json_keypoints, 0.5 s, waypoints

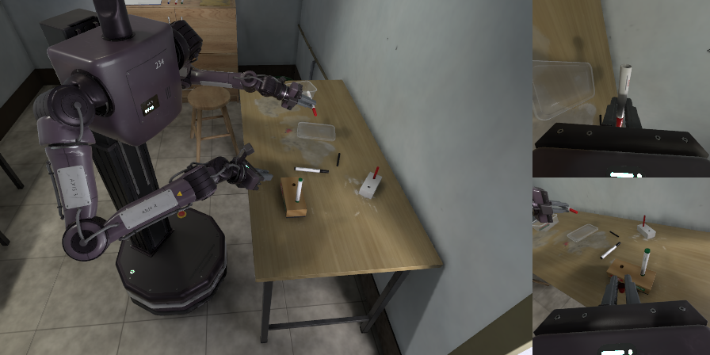R 450 83 886, 40 74 -54, 88 -47 0, 12. L 433 570 879, 85 38 -36, 39 -2 92, 13. Base. Camera 748 -595 1614, -29 65 -71, 90 43 3
{"right": {"points": [402.5, -5.7, 951.3, 436.3, 90.5, 886.2, 464.6, 75.3, 886.3]}, "left": {"points": [331.1, 523.8, 921.3, 439.9, 569.2, 893.8, 427.1, 570.0, 863.7]}, "base": [0.0, 0.0, 0.000]}

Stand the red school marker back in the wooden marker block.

{"right": {"points": [402.3, -4.8, 951.4, 441.5, 88.7, 886.4, 459.2, 79.2, 886.5]}, "left": {"points": [346.9, 429.1, 918.9, 462.0, 443.1, 886.4, 454.7, 453.8, 871.1]}, "base": [-0.9, 0.2, 0.000]}
